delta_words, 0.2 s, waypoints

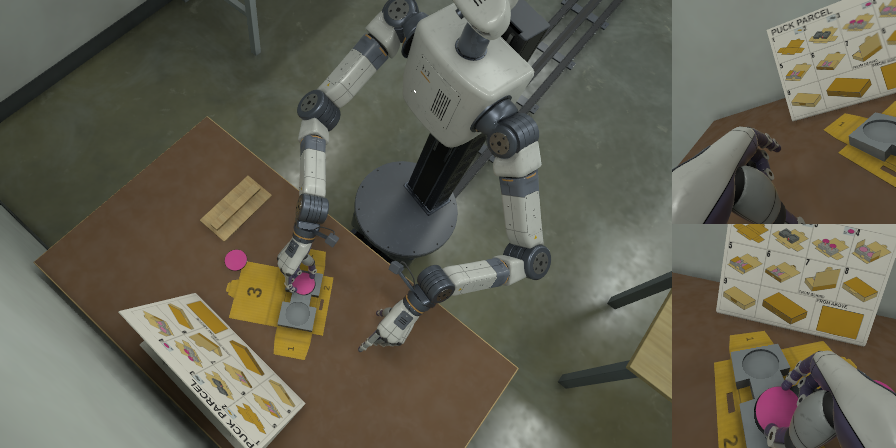R -3 1317 375, 28 90 -34, -77 0 -63, 28, tips 15 18 124, 15 78 125, 6 45 65, -10 42 57, -22 42 52. L 176 1290 239, -41 91 -2, 47 23 85, 69, tips 15 11 124, 15 -103 124, 6 -44 74, -10 -40 66, -21 -39 59. Base. Camera 1360, 6 92 38, 100 -7 0

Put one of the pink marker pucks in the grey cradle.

R up 1 open 5t500494500i500505500m500500506r500499506l501498505 L right 0 tipaway 0 close 1t499499500i500500500m500500500r500500500l500500500 B499500500
